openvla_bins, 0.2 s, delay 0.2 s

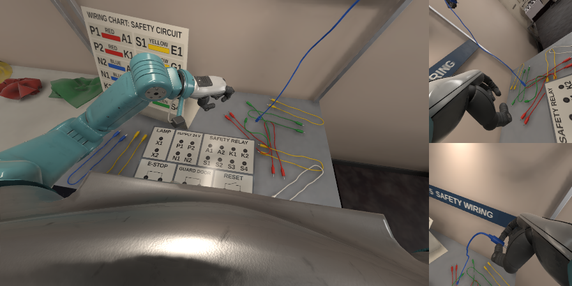R 337 -275 177, -47 25 85, 13 -93 34, 1, tips 17 34 106, 19 57 107, 6 45 63. L 12 -126 459, 21 20 96, -88 47 9, 11, tips 18 -29 107, 18 -65 108, 6 -43 74. Base. Camera 1424, 0 -44 -90

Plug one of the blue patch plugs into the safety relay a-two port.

146 141 147 134 109 116 1 128 128 128 128 128 128 128 128 128 158 132 131 153 125 116 27 128 128 128 128 128 128 128 128 128 128 128 128
